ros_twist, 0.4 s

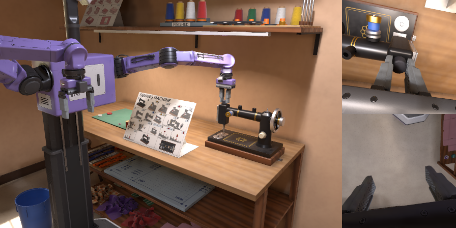R 368 -211 1154, 0 0 -100, 0 100 0, 94. L 508 619 1060, 0 1 -100, -100 1 0, 26. Base. Camera 1246 -769 1445, -60 74 -29, 78 63 1

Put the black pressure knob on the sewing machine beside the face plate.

right_twist: {linear: {x: 0.000, y: 0.000, z: 0.000}, angular: {x: 0.00, y: 0.00, z: 0.00}}
right_gripper: {position: 0.094}
left_twist: {linear: {x: 0.000, y: 0.000, z: -0.003}, angular: {x: -0.02, y: 0.01, z: -0.24}}
left_gripper: {position: 0.000}
cmd_vel: {linear: {x: 0.000, y: 0.000}, angular: {z: 0.000}}
